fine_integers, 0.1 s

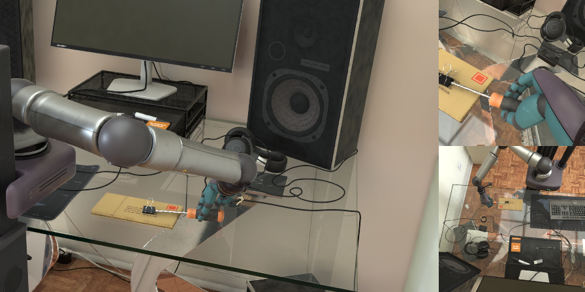R 302 -375 28, -9 34 -94, 97 25 0, 22, tips 16 26 124, 24 62 125, 7 64 125, -10 43 56, -22 42 51. Camera -993 -785 796, 88 26 -39, 32 -94 9
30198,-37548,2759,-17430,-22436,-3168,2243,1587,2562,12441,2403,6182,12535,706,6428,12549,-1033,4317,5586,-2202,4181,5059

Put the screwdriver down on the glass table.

30337,-37811,2810,-17436,-22436,-3164,783,1841,5377,11527,2151,4765,12051,588,4991,11934,-1070,4266,5563,-2131,4102,5129
